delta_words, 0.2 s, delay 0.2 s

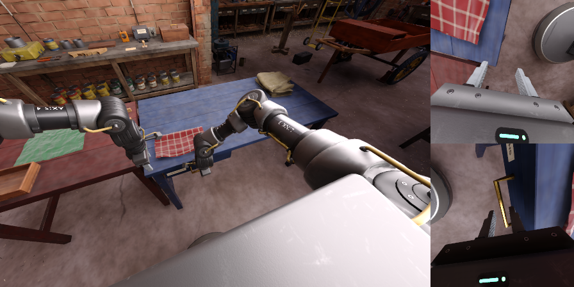R -74 718 398, -12 94 32, -36 -34 87, 30. L -293 543 333, -4 99 9, 37 10 -92, 61. Base. Camera 1457, 0 78 63, 100 0 0

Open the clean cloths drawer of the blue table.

R left 3 down 32 away 9 tipaway 0 L right 0 tipaway 0 B500500500
